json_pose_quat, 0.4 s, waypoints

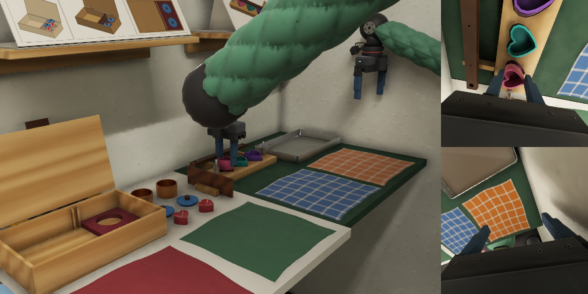R 750 -438 213, 0 0 -100, 0 -100 0, 110. L 887 47 53, 0 0 -100, -98 -21 0, 42. Camera -91 787 475, 77 -57 -30, -60 -80 -2
{"right": {"position": [0.750, -0.438, 0.213], "rotation": [0.000, -1.000, 0.000, 0.001], "gripper": 0.110}, "left": {"position": [0.887, 0.047, 0.053], "rotation": [0.002, -0.777, 0.629, -0.001], "gripper": 0.042}}

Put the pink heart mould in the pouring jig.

{"right": {"position": [0.749, -0.438, 0.213]}, "left": {"position": [0.887, 0.045, 0.038], "gripper": 0.036}}
